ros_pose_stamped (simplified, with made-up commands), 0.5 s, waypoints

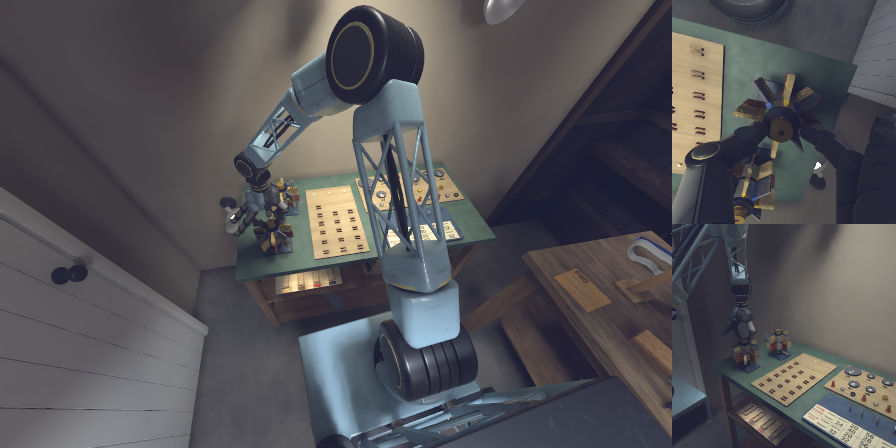R 643 278 179, 0 5 -100, -8 100 5, 44, tips 0 -35 176, 30 120 161, 0 32 178, -30 124 157. Camera 13 184 903, 60 -16 -79, -26 -96 0
pose: {position: {x: 0.6429, y: 0.2783, z: 0.1793}, orientation: {x: -0.040, y: 0.999, z: 0.024, w: 0.002}}
gripper: {position: 0.0435}
thumb: {thumb_x: 0.0000, thumb_y: -0.0347, thumb_z: 0.1759}
index: {index_x: 0.0303, index_y: 0.1199, index_z: 0.1612}
middle: {middle_x: 0.0000, middle_y: 0.0321, middle_z: 0.1779}
ring: {ring_x: -0.0303, ring_y: 0.1245, ring_z: 0.1573}

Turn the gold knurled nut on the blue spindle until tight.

pose: {position: {x: 0.6408, y: 0.2763, z: 0.1782}, orientation: {x: -0.502, y: 0.864, z: 0.021, w: -0.012}}
gripper: {position: 0.0438}
thumb: {thumb_x: 0.0000, thumb_y: -0.0345, thumb_z: 0.1759}
index: {index_x: 0.0303, index_y: 0.1248, index_z: 0.1565}
middle: {middle_x: 0.0000, middle_y: 0.0316, middle_z: 0.1779}
ring: {ring_x: -0.0303, ring_y: 0.1239, ring_z: 0.1576}
